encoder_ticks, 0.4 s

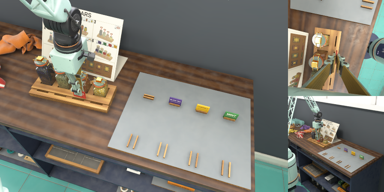R joints -4 18 131 6 31 -94, 549 56 931, -1 5 -100, -100 -5 1, 3. Torso joints 22. Base. Camera 50 -351 1656, 60 15 -78, 29 -96 4
2001,2257,3543,2117,2397,978,3,22,0,0,2048

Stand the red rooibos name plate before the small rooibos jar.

1989,2281,3548,2173,2367,939,0,22,0,0,2048
